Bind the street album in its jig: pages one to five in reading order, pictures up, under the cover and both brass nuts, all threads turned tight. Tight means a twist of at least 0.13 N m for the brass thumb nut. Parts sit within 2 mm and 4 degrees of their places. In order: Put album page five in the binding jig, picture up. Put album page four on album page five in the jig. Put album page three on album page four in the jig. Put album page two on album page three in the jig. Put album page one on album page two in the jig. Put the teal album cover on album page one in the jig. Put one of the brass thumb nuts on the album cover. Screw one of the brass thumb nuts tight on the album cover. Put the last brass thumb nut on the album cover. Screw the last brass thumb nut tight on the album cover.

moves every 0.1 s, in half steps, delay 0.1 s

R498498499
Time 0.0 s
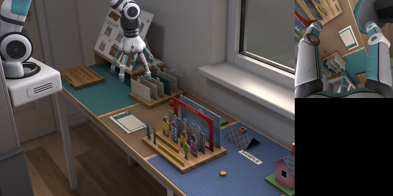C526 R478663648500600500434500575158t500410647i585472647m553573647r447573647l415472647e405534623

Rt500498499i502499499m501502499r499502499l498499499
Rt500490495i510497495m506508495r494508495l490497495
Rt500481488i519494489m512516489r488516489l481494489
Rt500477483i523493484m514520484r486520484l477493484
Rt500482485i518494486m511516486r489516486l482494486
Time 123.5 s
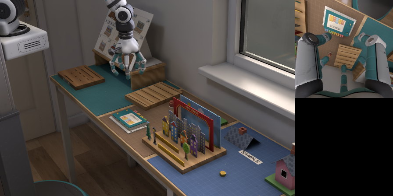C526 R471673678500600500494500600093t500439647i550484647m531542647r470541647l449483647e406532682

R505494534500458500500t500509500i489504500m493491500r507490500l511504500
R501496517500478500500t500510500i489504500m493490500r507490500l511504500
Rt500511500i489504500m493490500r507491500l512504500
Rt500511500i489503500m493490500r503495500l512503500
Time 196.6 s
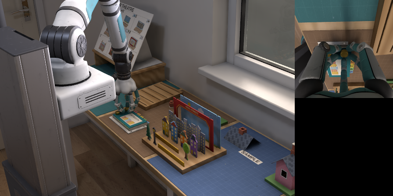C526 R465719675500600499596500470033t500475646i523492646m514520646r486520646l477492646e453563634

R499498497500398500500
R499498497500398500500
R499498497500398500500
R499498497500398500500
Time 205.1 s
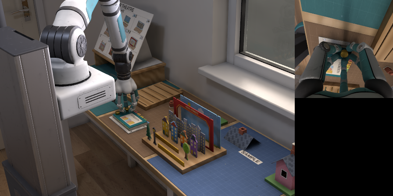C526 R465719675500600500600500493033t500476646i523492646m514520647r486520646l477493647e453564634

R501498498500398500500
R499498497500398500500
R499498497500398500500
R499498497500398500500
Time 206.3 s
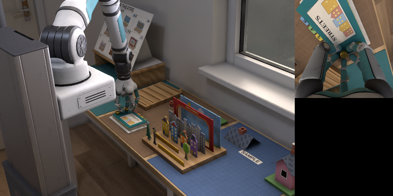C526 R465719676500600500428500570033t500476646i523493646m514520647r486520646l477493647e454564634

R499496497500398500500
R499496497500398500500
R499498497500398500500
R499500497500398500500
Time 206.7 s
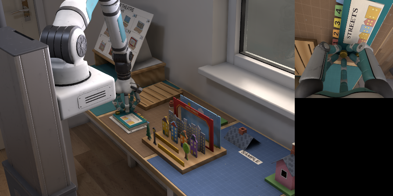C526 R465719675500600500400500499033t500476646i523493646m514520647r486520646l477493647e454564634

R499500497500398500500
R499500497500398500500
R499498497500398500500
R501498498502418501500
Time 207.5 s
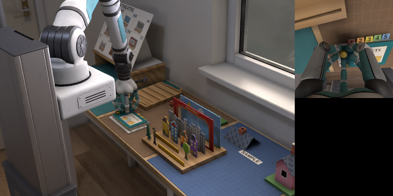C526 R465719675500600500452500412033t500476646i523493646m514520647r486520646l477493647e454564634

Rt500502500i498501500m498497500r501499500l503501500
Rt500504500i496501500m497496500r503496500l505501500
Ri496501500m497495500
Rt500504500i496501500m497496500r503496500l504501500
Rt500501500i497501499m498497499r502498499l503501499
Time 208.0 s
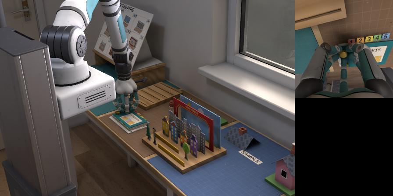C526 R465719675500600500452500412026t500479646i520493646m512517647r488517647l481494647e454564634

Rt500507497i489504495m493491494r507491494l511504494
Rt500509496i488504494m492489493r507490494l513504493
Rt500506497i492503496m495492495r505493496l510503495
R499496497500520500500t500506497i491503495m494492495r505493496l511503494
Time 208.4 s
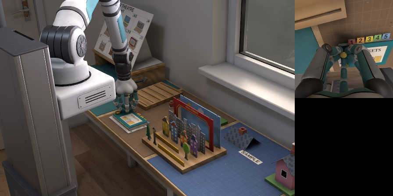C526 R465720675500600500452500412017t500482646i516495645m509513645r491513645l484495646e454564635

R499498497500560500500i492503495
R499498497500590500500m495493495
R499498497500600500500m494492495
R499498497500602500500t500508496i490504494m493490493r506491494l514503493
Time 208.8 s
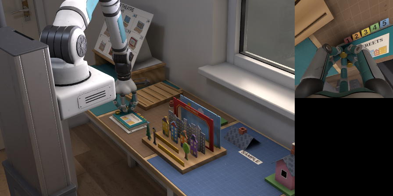C526 R465720676500600500416500446017t500482645i516494645m509513645r491513645l484495646e454564635

R499498497500602500500t500509495i488505493m492489492r507490493l515503491
R500498496500602500500
R500498496500602500500m492489493r506490494l515503492
R500498496500604500500
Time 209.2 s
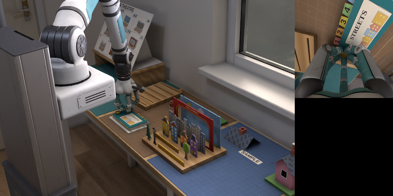C526 R465720676500600500401500511016t500483645i515495645m509513645r491513645l484495645e454564635

R500498496500604500500i488505493m492488492r507489493l516503491
R500498496500602500500
R500498496499602502500
R500498496499602502500
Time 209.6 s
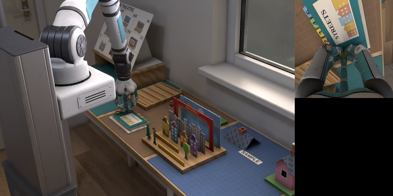C526 R465720676500600500445500583016t500483645i515495645m509513645r491513645l484495646e454564635

R500498496500602500500
R499498494500602500500
R499498494500602500500
R500498493500602500500
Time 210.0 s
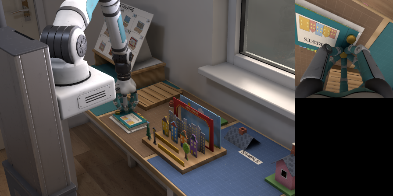C526 R465720676500600500510500600016t500483645i515495645m509513645r491513645l484495645e454564635

R499498494500602500500
R499498494499602502500
R499496494499602502500m493488492r506489493l515502492
R499498494500604500500
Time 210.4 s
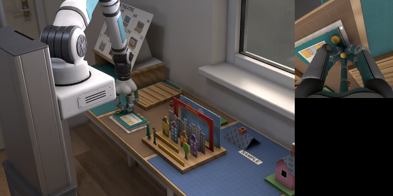C526 R465720676500600500577500564016t500483645i516495645m509513645r491513645l484496645e454564635

R499498494500602500500
R499498494500602500500
R499498494500602500500
R498498496500602500500
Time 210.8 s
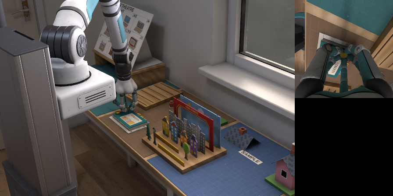C526 R465720676500600500598500482016t500483645i516495645m509512645r491513645l484495645e454564635

R498498496500602500500
R498496496500602500500
R498496496500602500500
R499498497500602500500
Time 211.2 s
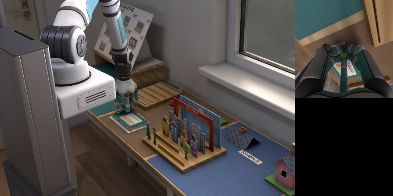C526 R465720676500600500565500424016t500483645i516495645m510512645r491513645l484495645e454564635

R499498497500604500500
R499496497502580501500t500504498i494503497m496494496r503495497l508501496
R499494497500538500500t500501500i500501500m500499500r500500501l501500500
Rt500499500i501500500m500501500r500501500l499500500
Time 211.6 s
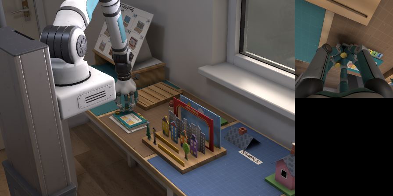C526 R465720676500600500499500400016t500482645i516494645m510512645r491513645l484495646e454564635

Rm500501500r499501500
Rt500499499i500500499m500501499l499500499
Ri501500499m501501499r499501499l499499499
Rt500497500i503499500m502503500r498502500l497498500
Ri503499500m502502500r498502500l497499500
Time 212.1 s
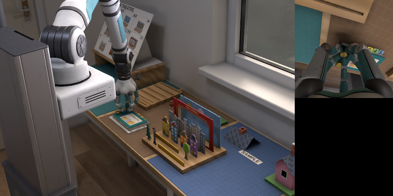C526 R465719676500600499495499400021t500480645i518494645m511515645r490515645l482495645e454564635

Rm502503500r498503500l497499500
Rt500498501i502499501m502503501r498503501l497499501
R499498497503476499500t500498501i502500501m502503501r497503501
R499498497502436501500i502500501l498499501
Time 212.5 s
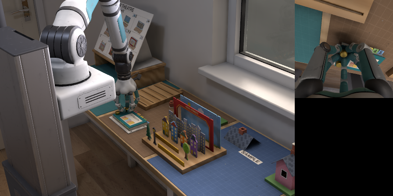C526 R465719676500600500498500400028t500477646i521493646m513518646r488518645l478493646e454564635

R499496497500408500500i502500501
R501496498500398500500t500499500
R499498497500398500500
R499498497500398500500r500501501
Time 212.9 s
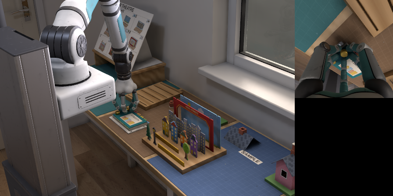C526 R465719676500600500562500421032t500476646i523493647m514519646r486519646l477493646e454564634

R499498497500398500500m500501500
R501498498500398500500
R501498498500398500500
R499498497502398501500
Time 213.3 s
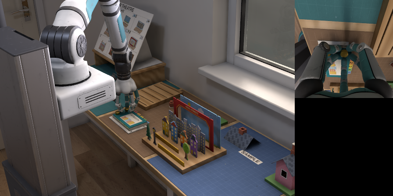C526 R465719676500600500599500488033t500475646i523493647m514520646r486520647l477493646e453564635

R499498497502398501500
R499498497500398500500
R499498497500398500500
R499498497500398500500
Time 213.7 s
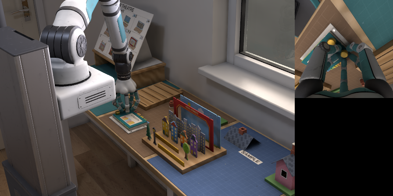C526 R465719675500600500579500561033t500475646i523493647m514520646r486520647l477493646e454564634

R501498498500398500500
R501498498500398500500
R499498497500398500500
R499498497500398500500
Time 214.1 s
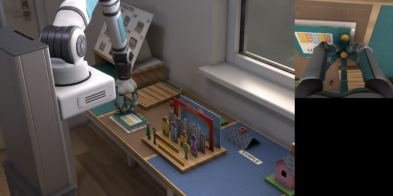C526 R465719676500600500514500599033t500475646i523493647m514520646r486520647l477493646e454564634

R499496497500398500500
R499498497500398500500
R499498497500398500500
R499498497500398500500
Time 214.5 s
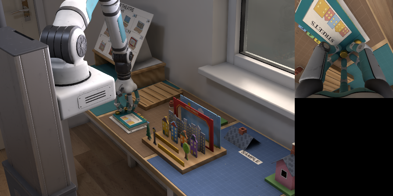C526 R465719675500600500448500585033t500475646i523493647m514520646r486520647l477493646e454564634

R501498498502398501500
R499498497502398501500
R499498497501398498500
R499498497501398498500
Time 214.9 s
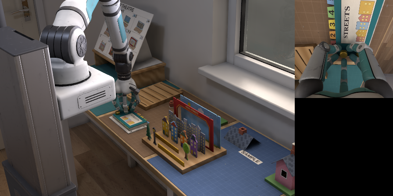C526 R465719675500600500401500515033t500475646i523493647m514520646r486520647l477493646e454564634

R499498497500398500500
R501500498500398500500
R501500498500398500500
R499498497500400500500
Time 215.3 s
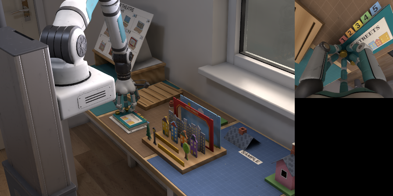C526 R465719676500600500414500449033t500475646i523493647m514520646r486520647l477493646e454564635

R499498497500426500500
R499498497500466500500
hold
hold
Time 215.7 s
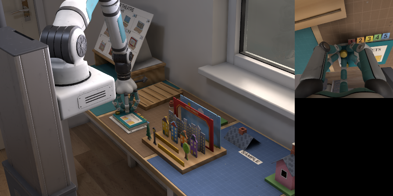C526 R465719676500600499452500412033t500475646i523493647m514520646r486519647l477493646e454564635

Rt500502500i498500500m500499500r501498500l502501500
Rt500504500i495501500m498496500r503496500l505501500
Rt500504500r503496500
Rt500505500i495502500m497497500r503496500l505501500
Rt500502500i499501500r501499500l501501500
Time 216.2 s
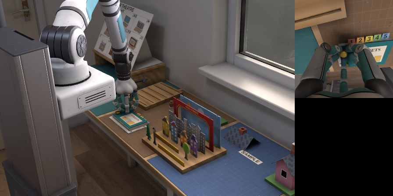C526 R465719675500600499452500412026t500479646i520493647m513517646r488517647l481493647e454564635

Rt500505498i492503496m496494497r505493496l507503496
Rt500509495i486504492m492489493r509488492l514505492
Rt500511494i484505491m491487492r510487491l516505491
R499498497502510501500i486504492m493491494r508489493
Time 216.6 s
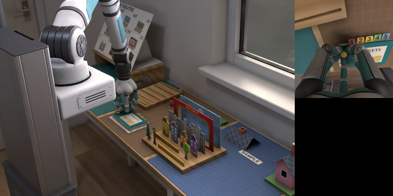C526 R465720676500600499452500412017t500482646i516495646m509513644r491512645l484495645e454564635

R499498497502548501500t500509495m494491494l513504493
R499498497500584500500r507490493l513503493
R499498497500598500500i487505492l513502493
R500498496500602500500
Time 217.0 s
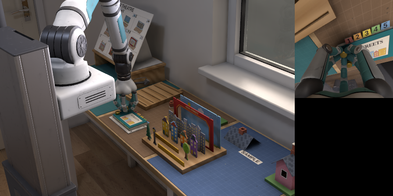C526 R465720676500600500425500434016t500483645i515494646m509513644r491513645l484496645e454564635

R502498497500602500500i487506493m495492495
R500498496500602500500r506489493
R500498496500602500500l514501493
R500498496500602500500
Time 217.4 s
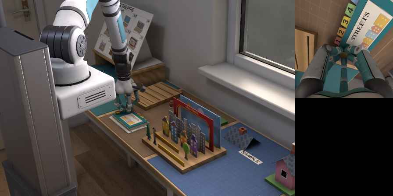C526 R465720676500600500400500505016t500483645i515495646m509513644r491513645l484496645e454564635

R500498496500602500500
R500498496500602500500
R500498496499602502500
R500498496499602502500
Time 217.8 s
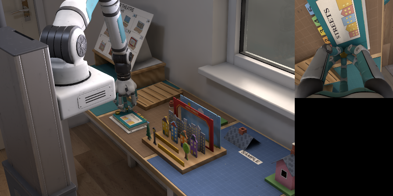C526 R465720676500600501432500574016t500483645i515495646m509513645r491513645l484495646e454564635

R500498496500602500500
R499498494500602500500t500507496l513501493
R499498494500604500500
R499498494500604500500
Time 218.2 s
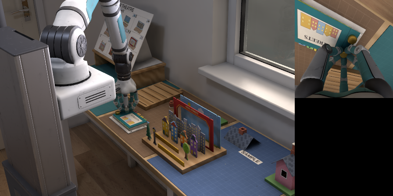C526 R465720676500600500504500600016t500483645i515495646m509513645r491513645l484495646e454564635

R499498494500602500500
R499498494500602500500
R499498494499602502500
R499498494499602502500
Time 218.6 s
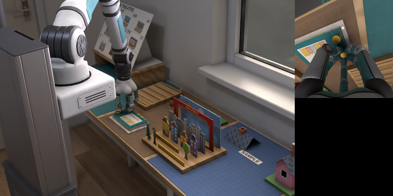C526 R465720676500600500579500561016t500483645i515495646m509513645r491513645l484495646e454564635

R499498494500602500500
R499498494500602500500
R498498496500602500500
R498498496500602500500t500508496i486505492m495490494l513501493
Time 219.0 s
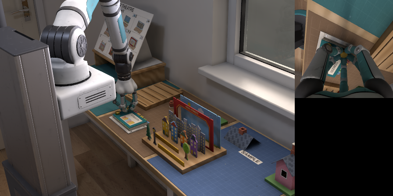C526 R465720676500600500599500487016t500483645i516494646m509513645r491513645l484495645e454564635

R498498496500602500500
R498498496500602500500i488513491l513500493
R499498497500602500500t500507497i490517491r505488493
R499498497500604500500i491521491r504488493l512499494
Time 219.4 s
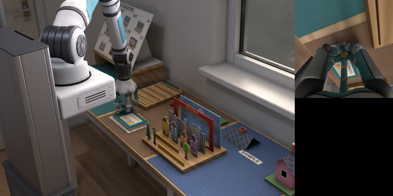C526 R465720676500600500562500422017t500483645i513485646m510514645r492513645l486496645e454564635

R500498496498604499500t500507496l509498496
R501496494497590501500t500504498i495515495m494493496r502493497l504500498
R503496495500552500500t500501500i499501500m498498499r502501500l500501500
Rt500499500i501496500m502499500r502503500l499503500
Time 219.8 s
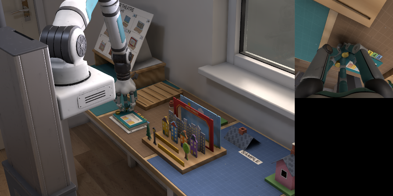C526 R465720676500600500498500400017t500484645i513488645m509516645r488509645l488492644e453564635

R501496494500502500500t500499500m502500500r502503500l499502500
Rt500499499i501498500m502500500r502503500l499502499
Rt500499499i501499500m501501500r502503500l499502499
R500498496t500497499i503498500m503503500r500505500l497501499
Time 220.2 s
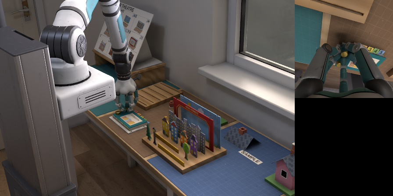C526 R465719676500600500495500400020t500481646i514485645m511516645r489513645l485492645e454564635

Rt500497500i504498500m502503500l497501499
Rt500497500i503499500m501501500r498502500
Rt500499500
R501498498500486500500i503503501m500501501r498502501l497499501
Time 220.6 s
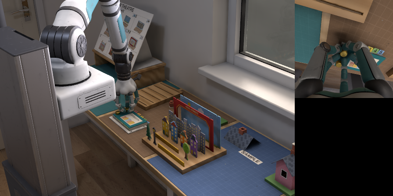C526 R465719675500600500495500400027t500478645i517483645m513518645r490517645l482494644e454564635

R501496498500448500500t500499501i504506501m501501501r497502501l496499502
R499496497500414500500i504507501m501502501r497503501l496499502
R498496499500400500500t500498501i503505500
R498498499500398500500i502503500l498500501
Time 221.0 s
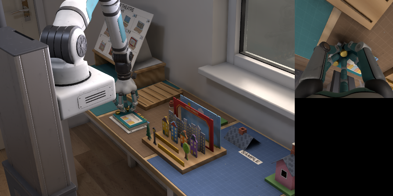C526 R465719675500600500531500405030t500477646i521488646m514519646r487519646l479493646e454564634

R499498497500398500500i502502500
R500498496500398500500
R499498497502398501500
R501498498502398501500
